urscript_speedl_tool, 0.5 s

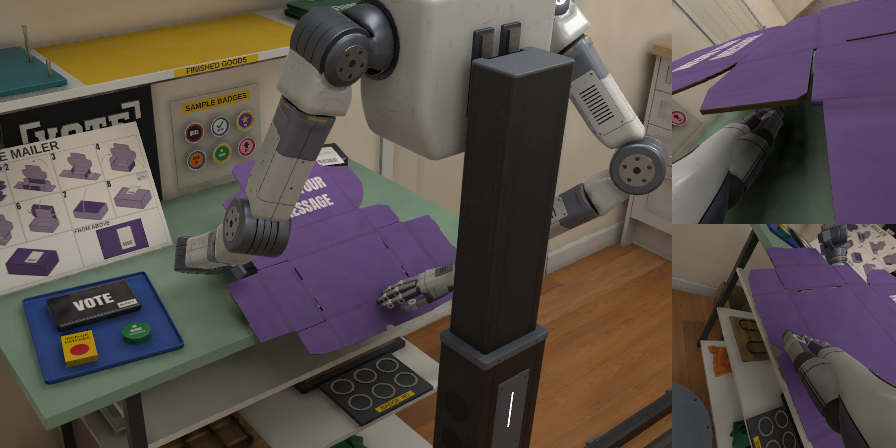R 198 988 1426, -11 99 2, -98 -11 13, 30, tips 55 104 74, 26 144 97, 5 154 101, -18 146 95, -40 121 88. L -188 985 1558, 18 95 27, -52 32 -79, 29, tips 55 -104 74, 27 -143 97, 5 -153 102, -18 -145 97, -40 -120 88. Base. Camera 1766, 0 47 88, 100 0 0

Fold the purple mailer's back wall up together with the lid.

speedl(in_tool([-0.024, 0.031, -0.060, -0.01, 0.01, 0.00]), a=5) # right
rq_move(176) # right
set_thumb([0.000, 0.000, 0.000]) # right
set_index([0.000, 0.000, 0.000]) # right
set_middle([0.000, 0.000, 0.000]) # right
set_ring([0.000, -0.001, 0.002]) # right
set_little([0.000, -0.003, 0.003]) # right
speedl(in_tool([0.017, -0.065, 0.026, 0.03, 0.02, 0.07]), a=5) # left
rq_move(178) # left
set_thumb([0.000, 0.000, 0.000]) # left
set_index([0.000, 0.000, 0.000]) # left
set_middle([0.000, 0.000, 0.000]) # left
set_ring([0.000, 0.000, 0.000]) # left
set_little([0.000, 0.000, 0.000]) # left
set_base([0.000, 0.000, 0.000])
